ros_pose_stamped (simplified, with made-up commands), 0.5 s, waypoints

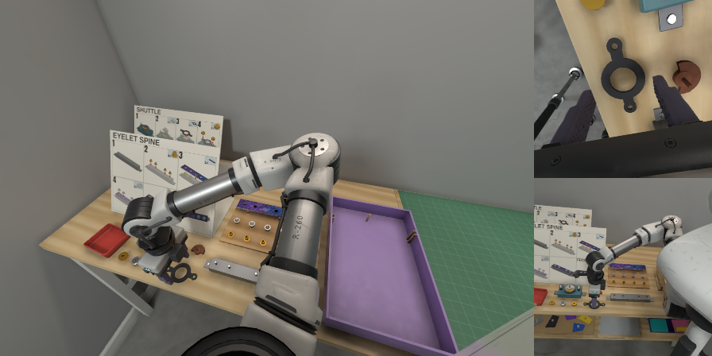R 576 123 41, 1 -1 -100, 82 -57 1, 66. Base. Camera 250 -28 591, 71 -25 -65, -33 -94 0
pose: {position: {x: 0.5764, y: 0.1229, z: 0.0407}, orientation: {x: 0.887, y: 0.462, z: 0.003, w: 0.005}}
gripper: {position: 0.0662}
base: {forward: 0.0000, left: 0.0000, turn_left: 0.000}

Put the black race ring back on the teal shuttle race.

pose: {position: {x: 0.5778, y: 0.1233, z: 0.0141}, orientation: {x: 0.887, y: 0.462, z: 0.003, w: 0.005}}
base: {forward: 0.0000, left: -0.0001, turn_left: 0.000}
